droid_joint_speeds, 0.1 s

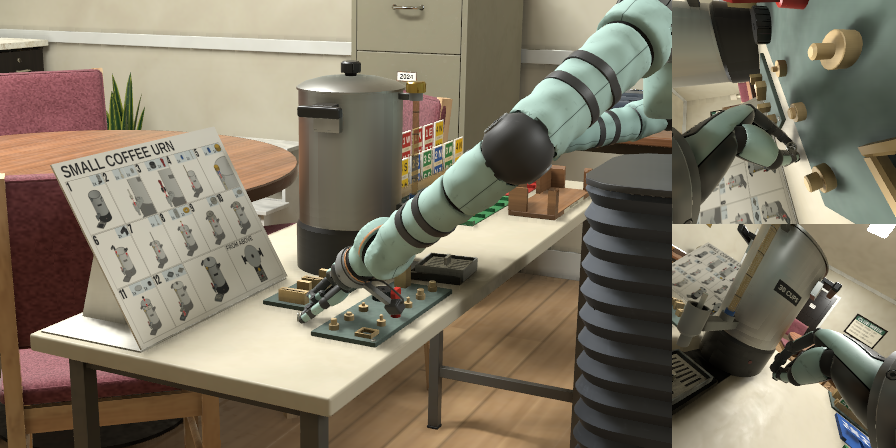R joints 23 45 -53 114 -3 -45 92, 451 -93 132, 38 38 -84, 86 18 47, 0, tips 11 37 105, 21 40 102, 2 41 103. L joints 26 58 -58 76 -32 -7 45, 519 385 11, 61 36 -71, -51 86 0, 3, tips 12 -28 105, 13 -50 106, 6 -37 58. Torso joints 309. Base. Camera -286 1744 548, 47 -85 -24, -88 -48 0

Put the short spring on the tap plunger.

[0.00, 0.00, 0.00, 0.00, 0.00, 0.00, 0.00, 1.00, 0.000, 0.000, 0.000, 0.000, 0.000, 0.000, 0.000, 0.000, 0.000, 0.37, 0.44, -0.54, 0.56, 0.67, -0.40, 0.21, 1.00, 0.000, 0.000, 0.000, 0.000, 0.000, 0.000, 0.000, 0.000, 0.000, 0.000, 0.000, 0.000, 0.00]
